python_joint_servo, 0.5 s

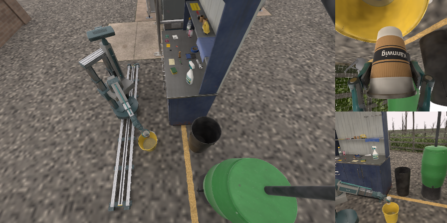R joints 21 64 75 75 31 -26 -38, 715 -204 415, 68 -2 -74, 9 99 5, 73. Torso joints 360. Base. Camera 1338 -498 2069, -32 39 -86, 80 60 -2
arm.servo_j([0.372, 1.118, 0.075, 0.075, 0.534, -0.460, -0.663])
arm.gripper.move(0.073)
torso.move(0.360)
base.move(0.000, 0.000, 0.000)

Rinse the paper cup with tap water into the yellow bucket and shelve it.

arm.servo_j([0.477, 1.113, 0.100, 0.100, 0.938, -0.870, -0.698])
arm.gripper.move(0.072)
